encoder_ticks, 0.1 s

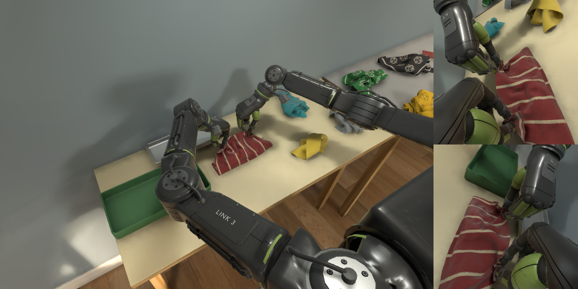R joints 67 11 -53 46 82 -76 -51, 598 -39 841, -10 1 -100, 24 97 -1, 0, tips 15 39 123, 17 55 124, 7 44 66, -10 42 59, -22 40 54. L joints 76 22 -81 53 108 -64 -52, 591 81 836, -9 0 -100, -24 97 2, 0, tips 15 -39 123, 16 -55 124, 6 -44 66, -10 -42 59, -22 -41 54. Torso joints 378. Base. Camera 53 390 1515, 59 -32 -74, -50 -87 -2
2807,2167,1449,2573,2985,1186,1468,0,15,39,123,17,55,124,7,44,66,-10,42,59,-22,40,54,2907,2293,1128,2649,3276,1318,1454,0,15,-39,123,16,-55,124,6,-44,66,-10,-42,59,-22,-41,54,378,0,0,2048

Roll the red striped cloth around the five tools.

2813,2142,1453,2505,2989,1192,1434,0,16,41,123,16,53,124,7,44,66,-10,42,59,-21,41,53,2901,2265,1131,2591,3281,1303,1435,0,15,-40,123,16,-55,124,6,-44,66,-10,-42,59,-21,-41,53,378,0,0,2048
